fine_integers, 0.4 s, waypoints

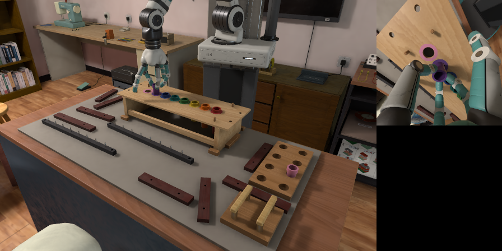R 425 -197 162, 0 0 -100, 23 97 0, 25, tips 0 -20 146, 90 -29 145, 13 17 146, -12 17 146, -90 -29 145. Base. Camera 1354 310 571, -81 -32 -50, -36 93 0
42469,-19689,16183,3664,31198,-8,2547,0,-1964,14561,8992,-2910,14461,1262,1728,14595,-1200,1744,14567,-8978,-2939,14480,0,0,0

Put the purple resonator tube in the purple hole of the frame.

42421,-19640,14051,3679,31163,-27,1089,0,719,12780,8990,-2917,14458,-109,-432,13094,186,-293,13166,-9049,-2928,14492,-28,5,0
